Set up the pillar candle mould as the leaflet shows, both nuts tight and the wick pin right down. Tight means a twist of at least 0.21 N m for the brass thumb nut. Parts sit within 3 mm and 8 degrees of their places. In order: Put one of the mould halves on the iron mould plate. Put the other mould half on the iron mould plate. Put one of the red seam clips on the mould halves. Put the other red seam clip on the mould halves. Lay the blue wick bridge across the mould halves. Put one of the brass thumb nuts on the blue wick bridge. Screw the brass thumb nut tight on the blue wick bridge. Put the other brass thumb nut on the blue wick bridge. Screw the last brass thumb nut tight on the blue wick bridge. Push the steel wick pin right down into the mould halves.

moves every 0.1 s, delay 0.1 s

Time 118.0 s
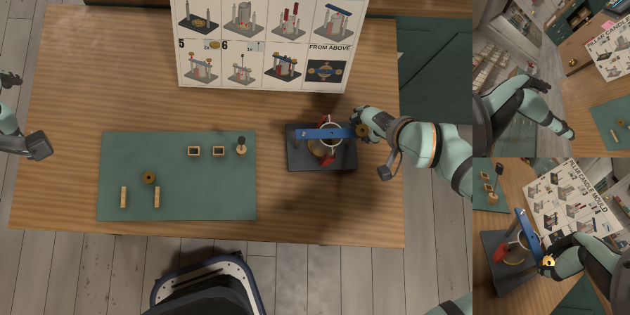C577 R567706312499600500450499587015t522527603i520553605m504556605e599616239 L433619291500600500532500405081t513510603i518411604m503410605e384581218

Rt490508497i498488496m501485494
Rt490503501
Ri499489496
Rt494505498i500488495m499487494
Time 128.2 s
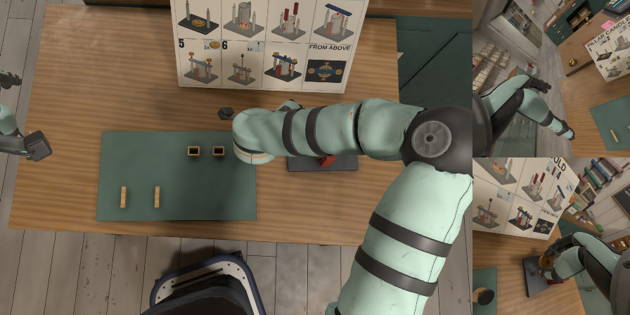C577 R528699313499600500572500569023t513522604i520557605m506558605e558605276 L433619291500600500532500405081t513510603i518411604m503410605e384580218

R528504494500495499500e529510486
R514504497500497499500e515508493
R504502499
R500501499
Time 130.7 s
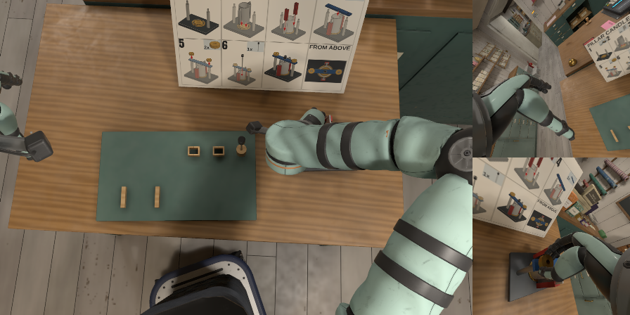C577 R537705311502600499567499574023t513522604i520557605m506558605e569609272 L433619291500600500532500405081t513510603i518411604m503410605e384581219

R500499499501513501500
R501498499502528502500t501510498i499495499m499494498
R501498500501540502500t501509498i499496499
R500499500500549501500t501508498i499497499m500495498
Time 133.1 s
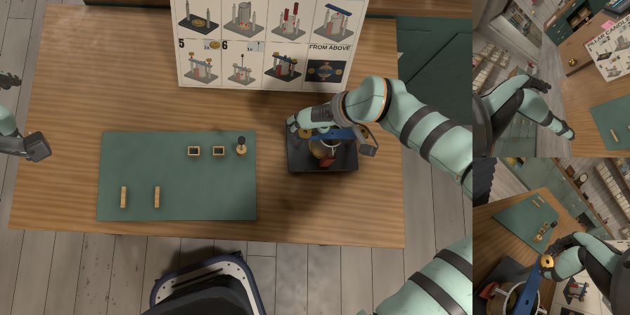C577 R538705311501600499402501521023t513521604i520558605m506557605e591624255 L433619291500600500532500405081t513510603i518411604m503410605e384581219

R499498499502520501500t500502500i500499500m500499500
R499498499501508501500t500499500i500501500m500501500
Ri500501500m500501500
Rt500499500i500502500m500502500
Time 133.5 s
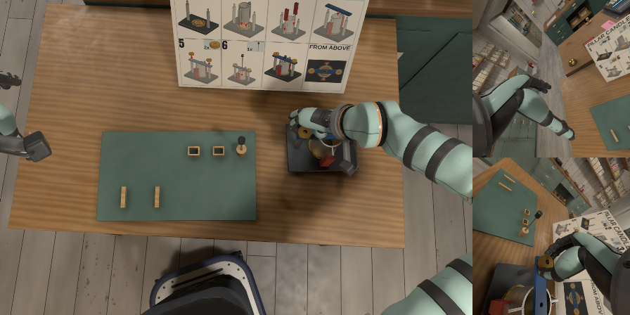C577 R538705311500600500415500553025t513520605i520558605m506558605e593621251 L433619291500600500532500405081t513510603i518411604m503410605e384581219

R499498498t500498500i500503500m500503500
Rt500495500i500505500m500505500
hold
hold
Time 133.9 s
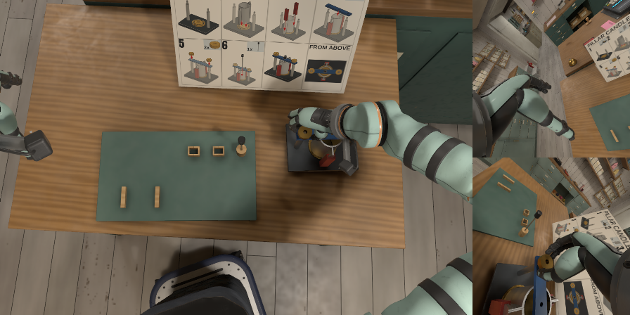C577 R538705311500600500415500553031t513518605i520562605m506561605e593621251 L433619291500600500532500405081t513510603i518411604m503410605e384581219

Rm499501500
R500499499500493500500
R500499499500480500500
R499499498500466500500t499500500
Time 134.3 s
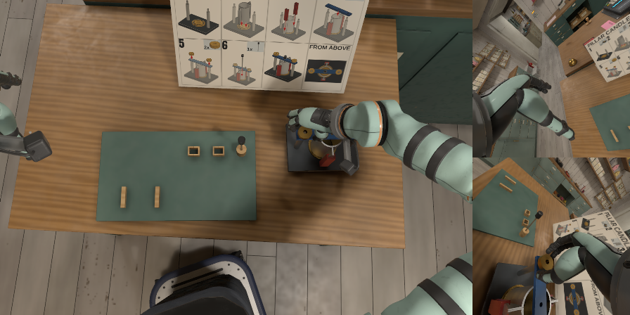C577 R538705311500600500411500545037t513515605i520564605m505564605e593622252 L433619291500600500532500405081t513510603i518411604m503410605e384581219

R499499498500454500500
R498498499501448500500
R498498500501447500500e474513532
R499498499500446499500
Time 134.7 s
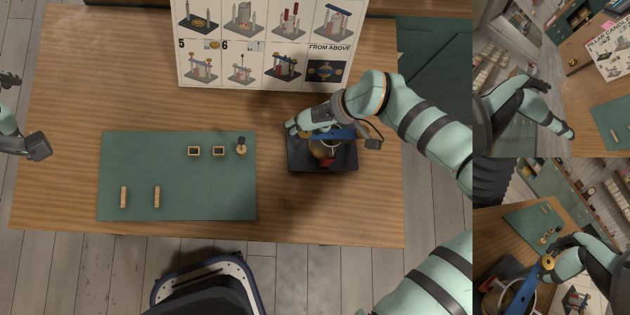C577 R538705311499600501403500477037t512514605i520564605m505564605e586629262 L433619291500600500532500405081t513510603i518411604m503410605e384581219

R499498499500446499500
R499498499500446499500
R499498498500446498500
R500498498500446498500
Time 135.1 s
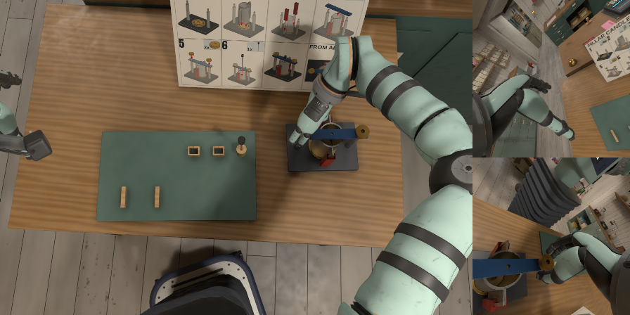C577 R538705311498600500442499418037t512514605i520564605m505564605e575631272 L433619291500600500532500405081t513510603i518411604m503410605e384581219

R500498499501446498500
R500498499501446498500
R500498499501446498500
R500498499501446498500e481481507
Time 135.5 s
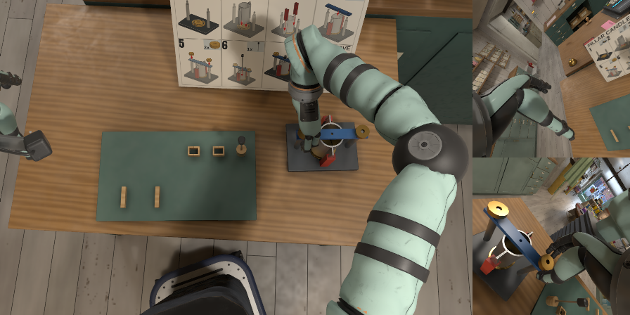C577 R538706311498600500520500402037t512514605i520564605m505564605e563628279 L433619291500600500532500405081t513510603i518411604m503410605e384581219

R500497499501446498500
R500497499501446499500
R500498499501445499500
R500498499500446499500
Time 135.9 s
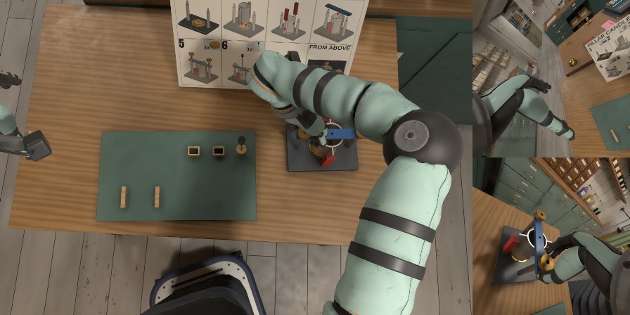C577 R538705311499600500591501458037t512514605i520564605m505564605e559617279 L433619291500600500532500405081t513510603i518411604m503410605e384580219

R500498499500447499500
R500498499501447500500
R499498499501447500500
R499498498500452500500t500506500i500495500m500495500
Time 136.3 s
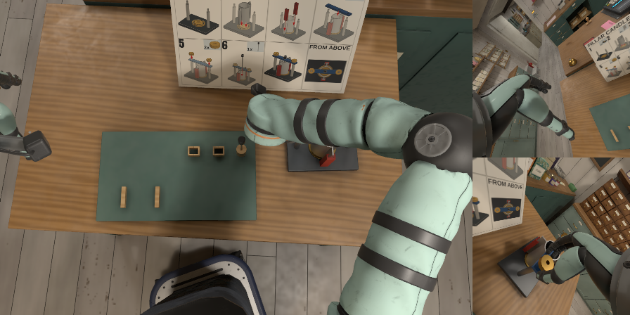C577 R538705311500600500596500529037t512514605i520564605m505564605e563612276 L433619291500600500532500405081t513510603i518411604m503410605e384580219

R500498498500461500500
R500498499500474500500i500494500m500495500
Ri500498500m500499500
Rt501506498i499497499m500498499
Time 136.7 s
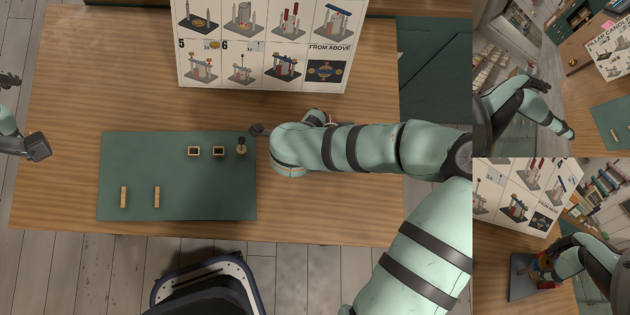C577 R538705311500600500562500578027t512519605i520559605m505559605e571610270 L433619291500600500532500405081t513510603i518411604m503410605e384580219

R499499499501502501500t501511497i499495498m500496498
R499499499501509501500t501513496i499494498m500495498
R500498499500520500500t501512497
R500498499500532500500t502512497
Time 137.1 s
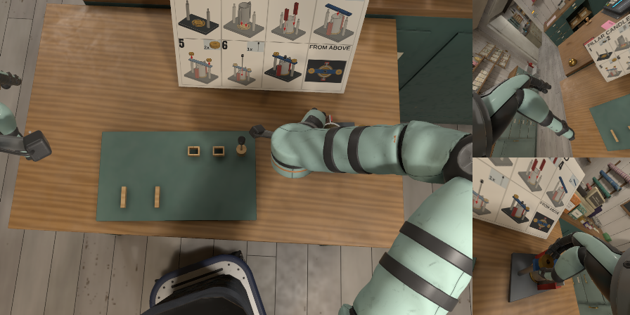C577 R538705311500600500566500575024t512521604i520558605m505558604e571610271 L433619291500600500532500405081t513510603i518411604m503410605e384580219

R500498500500544500500t502510498i500496499
R500498500500551500500t502511497i500495499
R500498499500554499500t503513497m500496499
R500498499500554500500
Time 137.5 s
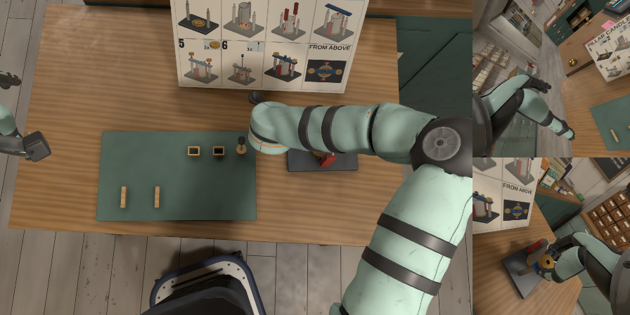C577 R538705311499600501597501523024t511521604i520557605m505557604e563613277 L433619291500600500532500405081t513510603i518411604m503410605e384580219

R500498499500554500500i499495499
R500498499500554500500
R500498499500553500500
R501498499500553500500
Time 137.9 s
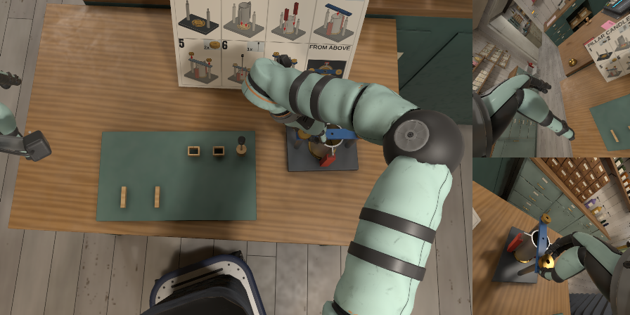C577 R537705311500600500577500436023t512522604i520558605m505558605e558622280 L433619291500600500532500405081t513510603i518411604m503410605e384580219

R501498498500554501500
R500498498500554501500
R500498498500553500500
R501498498500553500500
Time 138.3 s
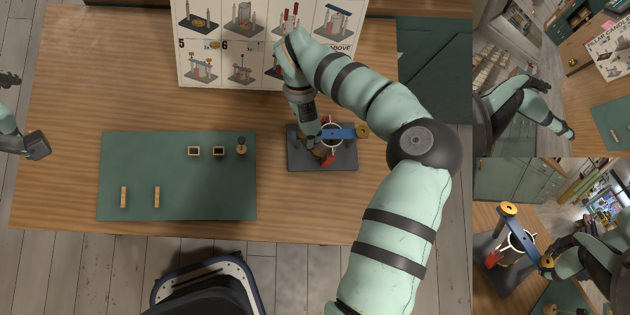C577 R537705311500600500516500401023t512522604i520558605m505558604e563627279 L433619291500600500532500405081t513510603i518411604m503410605e384580219

R500498498500554500500
R500498498501554500500
R500498498501554501500
R500498498500554501500
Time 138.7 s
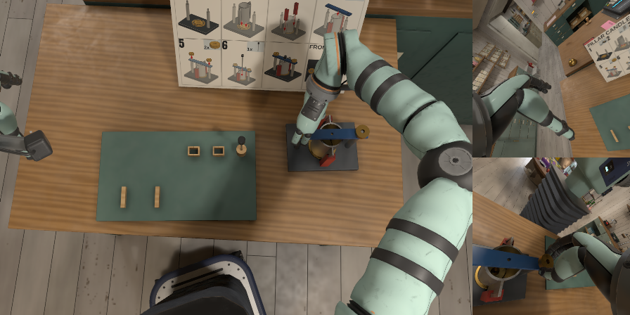C577 R538706311501600500439501421023t512522604i520558605m505557604e575631271 L433619291500600500532500405081t513510603i518411604m503410605e384580219

R500498498500554501500e530489471 Le501502502
R499498498501554501500
R499497498501554500500
R499497498501549501500
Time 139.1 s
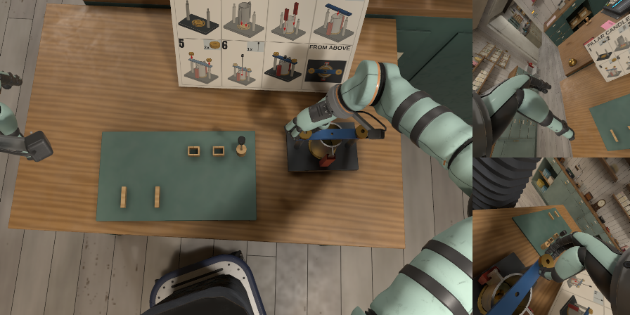C577 R538706311501600500400501491023t512522604i520558605m505557604e588627259 L433619291500600500532500405081t513510603i518411604m503410605e384581219

R499498498501540501500
R499497498501528501500t502506499i499497499m500498499
R499497499501514501500t501500500i500499500m500499500
R499497499500505501500t500499500i500501500m500501500
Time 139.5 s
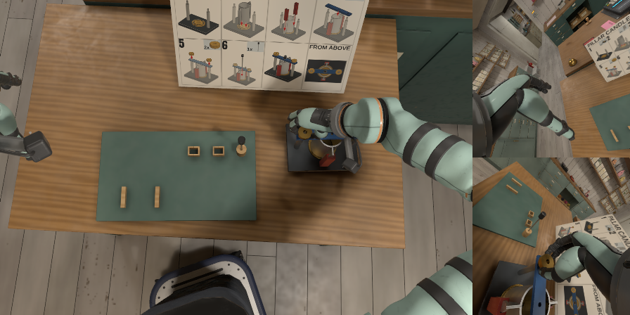C577 R538706311500600500413500549024t512522604i520558605m505558604e593621251 L433619291500600500532500405081t513510603i518411604m503410605e384581219

Rt500499500i500502500m500502500
R499498498t500499500i500503500m500503500
Rt500498500i500503500m500503500
Rt500497500m500503500
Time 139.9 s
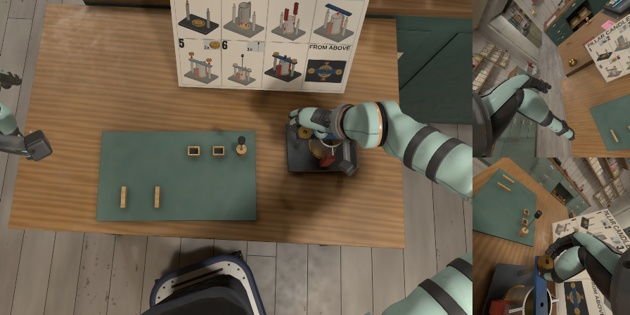C577 R538705311499600500415500553028t512519604i520560605m505560605e593621251 L433619291500600500532500405081t513510603i518411604m503410605e384581219

Rt500497500
Ri500501500
R500499499500493499500t501498500i500501500m500501500
R500499499500480499500i500501500
R499499499500466500500i500501500
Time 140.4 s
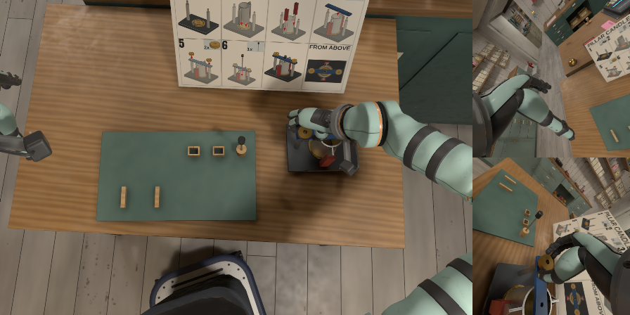C577 R538706311500600500411501545034t512516604i520563605m505563605e593622252 L433619291500600500532500405081t513510603i518411604m503410605e384581219

R499499499500454500500
R499498499501448500500
R498498499501447500500
R499498499500447500500
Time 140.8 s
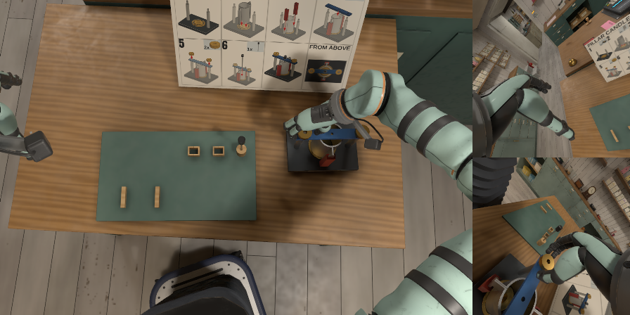C577 R538706311500600501403500477035t513515604i520563605m505563605e586630262 L433619291500600500532500405081t513510603i518411604m503410605e384581219

R499498499500447499500e465507533
R499498498500446498500
R499498498500446498500
R499498499500446498500
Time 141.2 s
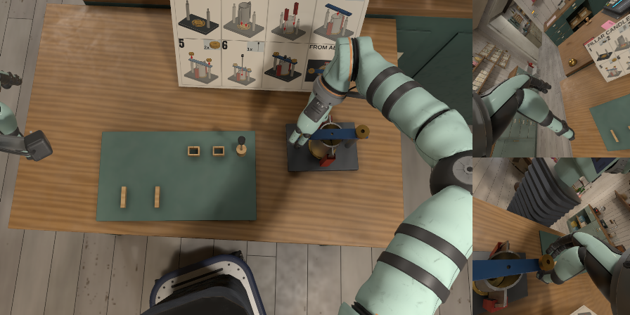C577 R538706311499600500441500419036t513515604i520563605m505563605e576631271 L433619291500600500532500405081t513510603i518411604m503410605e384581219

R500498499501446498500
R500498499501446499500
R500498499500447498500
R500497499501446498500
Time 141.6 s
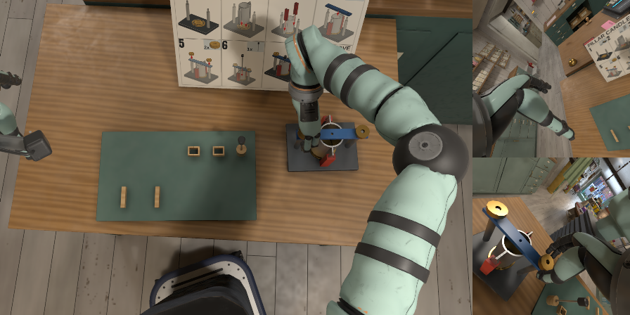C577 R538706311498600500519501402036t513515604i520563605m505563605e564628279 L433619291500600500532500405081t513510603i518411604m503410605e384581219

R500497499501446499500
R500498499501446499500
R500498499501446499500
R500498499501447499500
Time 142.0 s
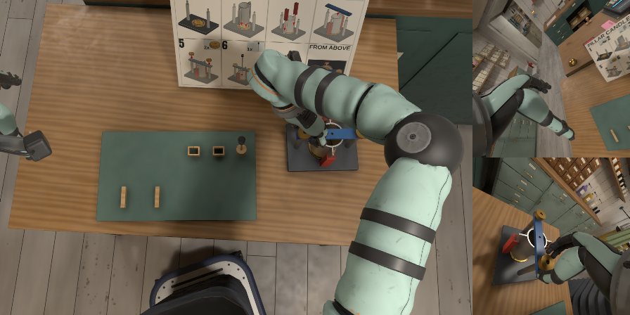C577 R538706311499600500585501447036t513515604i520563605m505563605e559621280 L433619291500600500532500405081t513510603i518411604m503410605e384581219

R500498499501447499500
R499498499500447500500
R499498499500448500500
R500498499501453500500t500505500i500496500m500496500
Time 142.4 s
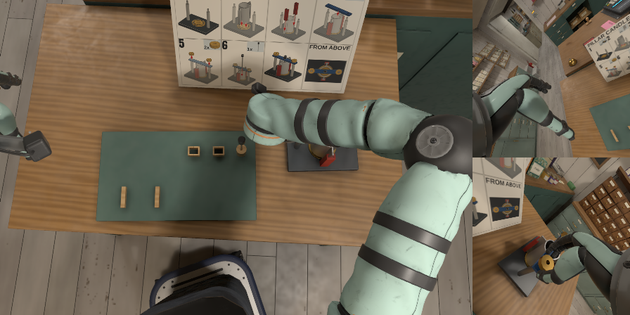C577 R538706311500600500593500537036t513515604i520563605m505563605e566613275 L433619291500600500532500405081t513510603i518411604m503410605e384581219

R500498498501461500500
R500498498500475500500t500505500i500496500m500496500
R500499499500490500500t500501500
R499499499500499501500t500503499
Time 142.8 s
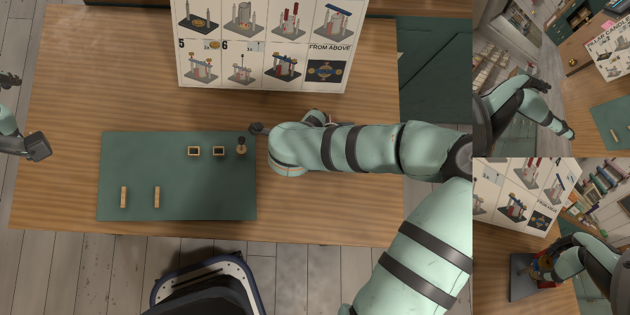C577 R538705311500600500565500576028t513519604i520560605m505559605e572611270 L433619291500600500532500405081t513510603i518411604m503410605e384581219

R499498499500502501500t500508498i499497499m500498499
R500498499500509500500t501510498i499496499m500496499
R500498499500520500500e484500510
R500498499500532500500t501511498i500496500m500495499
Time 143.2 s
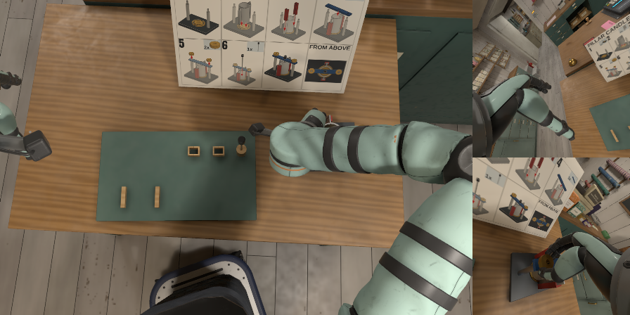C577 R538706311500600500571501570024t513521604i520558605m506558604e570611272 L433619291500600500532500405081t513510603i518411604m503410605e384581219

R500498499500544499500
R500498499500551499500t501512497
R500499499500553500500t502514497i499495499m499494499
R500499499500553500500i499494499
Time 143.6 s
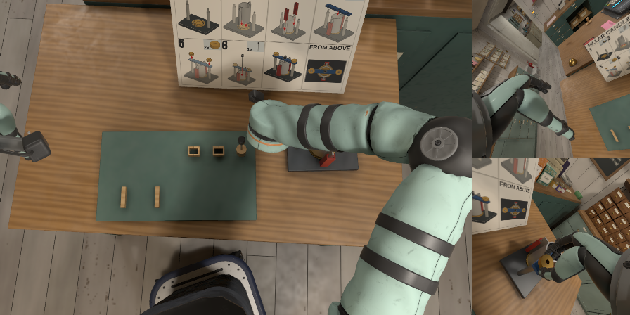C577 R538706311500600500598500520024t512521604i520557605m506558605e562614277 L433619291500600500532500405081t513510603i518411604m503410605e384581219

R500498499500553500500m500493498
R501498499500552500500t502512497i499495499m500494498
R500499498500552500500t502510498i499496499m500495499
R500499498500553500500t502508498i499497499m500496499
